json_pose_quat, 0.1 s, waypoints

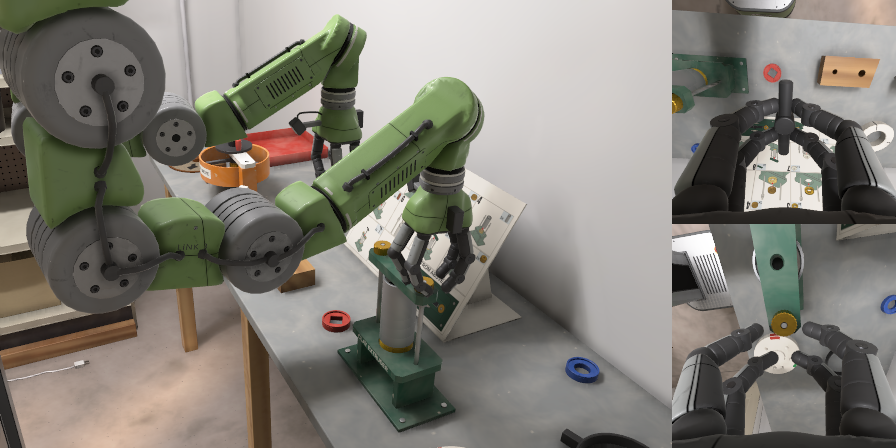R 521 -143 257, 0 0 -100, 99 -11 0, 40, tips 18 -29 146, 18 28 146, -18 16 146, -18 -15 147. L 523 167 284, -1 0 -100, -1 100 0, 7, tips 19 13 146, 18 -11 146, -18 -11 146, -18 12 146. Base. Camera 24 -776 756, 42 78 -46, 89 -46 2
{"right": {"position": [0.521, -0.143, 0.257], "rotation": [0.000, 0.744, 0.668, 0.000], "gripper": 0.040, "thumb": [0.018, -0.029, 0.146], "index": [0.018, 0.028, 0.146], "middle": [-0.018, 0.016, 0.146], "ring": [-0.018, -0.015, 0.147]}, "left": {"position": [0.523, 0.167, 0.284], "rotation": [0.003, 0.007, -1.000, 0.002], "gripper": 0.007, "thumb": [0.019, 0.013, 0.146], "index": [0.018, -0.011, 0.146], "middle": [-0.018, -0.011, 0.146], "ring": [-0.018, 0.012, 0.146]}, "base": [0.000, 0.000, 0.000]}

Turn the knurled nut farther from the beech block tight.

{"right": {"position": [0.512, -0.161, 0.279], "rotation": [-0.002, 0.744, 0.668, -0.001], "gripper": 0.045, "thumb": [0.018, -0.030, 0.147], "index": [0.018, 0.029, 0.146], "middle": [-0.018, 0.027, 0.146], "ring": [-0.018, -0.027, 0.146]}, "left": {"position": [0.538, 0.118, 0.310], "rotation": [0.003, 0.005, -1.000, 0.006], "gripper": 0.000, "thumb": [0.019, -0.004, 0.138], "index": [0.018, 0.011, 0.135], "middle": [-0.018, 0.012, 0.135], "ring": [-0.018, -0.011, 0.135]}}
